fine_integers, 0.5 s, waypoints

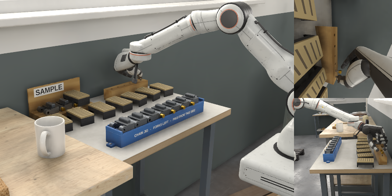R 885 -73 84, 21 -79 -58, 97 26 0, 15, tips 22 41 176, 22 93 178, 9 62 105, -14 57 94, -30 56 85. Base. Camera -282 1168 538, 62 -71 -32, -75 -66 2
88460,-7263,8356,13936,18101,-7195,1529,2154,4070,17633,2206,9251,17788,900,6209,10520,-1391,5732,9355,-3022,5566,8450,0,0,0

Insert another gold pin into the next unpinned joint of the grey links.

88567,-7645,8037,13921,18100,-7189,484,2149,4734,17602,2195,8514,17768,892,6202,10412,-1391,5719,9253,-3002,5566,8342,0,-5,-1
